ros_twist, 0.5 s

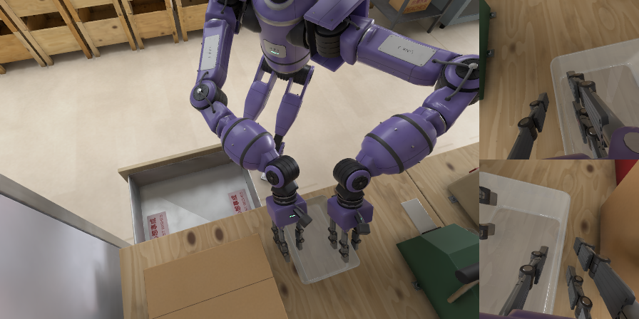R 681 339 237, 43 44 -79, 71 -70 0, 40. L 604 487 236, 40 40 -83, 71 -70 0, 39. Camera 883 262 1001, -44 -22 -87, -46 89 1

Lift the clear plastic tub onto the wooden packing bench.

right_twist: {linear: {x: -0.004, y: -0.005, z: 0.028}, angular: {x: 0.00, y: 0.00, z: 0.00}}
right_gripper: {position: 0.040}
left_twist: {linear: {x: -0.004, y: -0.003, z: 0.030}, angular: {x: 0.00, y: 0.00, z: 0.00}}
left_gripper: {position: 0.040}
